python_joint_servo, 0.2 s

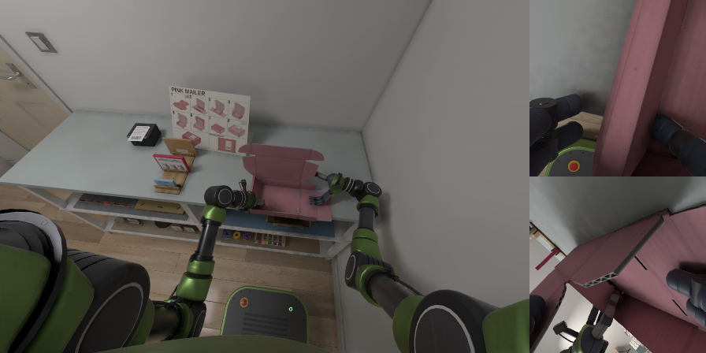R joints 16 19 64 96 -88 115, 579 -132 853, -6 88 -47, -58 -41 -70, 99, tips 0 -64 145, 12 44 147, -12 60 146. L joints -4 -8 117 41 -81 102, 481 114 826, 31 -6 -95, 17 -98 11, 51, tips 0 34 146, 12 -34 147, -12 -33 147. Torso joints 590. Base. Head 7 54. Camera 103 8 1586, 58 7 -81, 12 -99 0
right.servo_j([0.283, 0.325, 1.119, 1.668, -1.531, 2.013])
right.gripper.move(0.099)
right.move_thumb(0.000, -0.064, 0.145)
right.move_index(0.012, 0.044, 0.147)
right.move_middle(-0.012, 0.060, 0.146)
left.servo_j([-0.077, -0.141, 2.040, 0.711, -1.407, 1.786])
left.gripper.move(0.051)
left.move_thumb(0.000, 0.034, 0.146)
left.move_index(0.012, -0.034, 0.147)
left.move_middle(-0.012, -0.033, 0.147)
torso.move(0.590)
base.move(0.000, 0.000, 0.000)
head.move(0.121, 0.948)

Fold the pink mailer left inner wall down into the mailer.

right.servo_j([0.280, 0.328, 1.093, 1.676, -1.531, 1.990])
right.gripper.move(0.105)
right.move_thumb(0.000, -0.062, 0.146)
right.move_index(0.012, 0.059, 0.147)
left.servo_j([-0.075, -0.139, 2.037, 0.719, -1.413, 1.766])
left.gripper.move(0.046)
left.move_thumb(0.000, 0.035, 0.146)
left.move_index(0.012, -0.029, 0.147)
left.move_middle(-0.012, -0.029, 0.147)
head.move(0.118, 0.948)
